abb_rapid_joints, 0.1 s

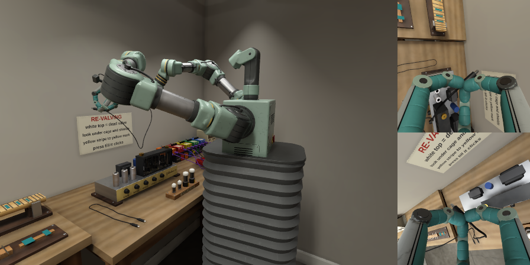R joints 133 13 -107 93 121 -74 -98, 559 40 419, 55 20 -81, -76 -28 -58, 2, tips 0 -6 127, 10 4 131, -10 4 131. L joints 117 46 -86 104 118 -123 -64, 575 293 420, 59 21 -78, 73 26 63, 1, tips 0 8 129, 9 -3 133, -8 -2 134. Torso joints 420. Base. Camera -133 915 482, 39 -90 -17, -92 -40 1
T_ROB_R: MoveAbsJ [133.0,12.6,-107.3,93.2,121.2,-74.3,-98.3], vmax, fine, tool0;
T_ROB_R: g_MoveTo 1.7;
T_ROB_R: Set_thumb [0.0,-5.6,127.3];
T_ROB_R: Set_index [9.8,4.2,131.3];
T_ROB_R: Set_middle [-9.6,3.7,131.2];
T_ROB_L: MoveAbsJ [117.3,46.1,-86.1,104.5,118.1,-122.5,-64.5], vmax, fine, tool0;
T_ROB_L: g_MoveTo 0.9;
T_ROB_L: Set_thumb [0.0,7.5,129.0];
T_ROB_L: Set_index [9.5,-2.7,133.3];
T_ROB_L: Set_middle [-7.6,-2.5,133.6];
Set_torso [420.2];
Set_base [0.0,0.0,0.0];

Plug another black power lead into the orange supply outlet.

T_ROB_R: MoveAbsJ [133.4,12.1,-107.3,93.3,121.4,-74.3,-97.8], vmax, fine, tool0;
T_ROB_R: g_MoveTo 0.0;
T_ROB_R: Set_thumb [0.0,-1.4,125.6];
T_ROB_R: Set_index [-3.5,-2.2,120.1];
T_ROB_R: Set_middle [3.9,-2.1,120.7];
T_ROB_L: MoveAbsJ [117.5,46.7,-86.1,105.0,118.3,-122.6,-64.4], vmax, fine, tool0;
T_ROB_L: g_MoveTo 0.0;
T_ROB_L: Set_thumb [0.0,1.0,125.2];
T_ROB_L: Set_index [-7.1,4.3,119.3];
T_ROB_L: Set_middle [11.3,6.5,117.4];
Set_base [-2.2,-50.5,-6.2];
